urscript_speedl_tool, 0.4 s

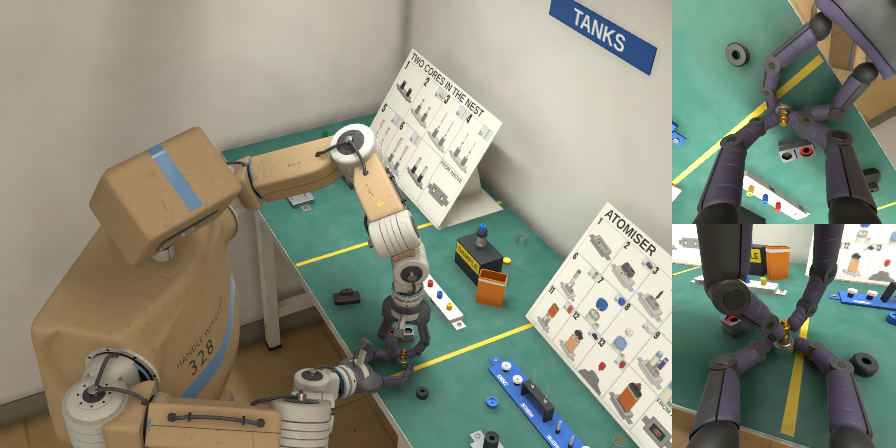R 125 1216 1083, 75 31 58, 61 0 -79, 20, tips 0 -19 147, 0 18 147. L 128 1186 1085, 1 100 0, -97 1 23, 7, tips 0 12 146, 0 -11 146. Base. Camera 1227, 0 62 78, 100 1 0

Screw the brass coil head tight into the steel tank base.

speedl(in_tool([0.000, 0.000, 0.000, 0.00, 0.00, 0.00]), a=5) # right
rq_move(245) # right
set_thumb([0.000, 0.000, 0.000]) # right
set_index([0.000, 0.000, 0.000]) # right
speedl(in_tool([0.001, 0.001, 0.009, 0.00, 0.00, 0.09]), a=5) # left
rq_move(255) # left
set_thumb([0.000, -0.003, -0.002]) # left
set_index([0.000, 0.000, 0.000]) # left
set_base([0.000, 0.000, 0.000])
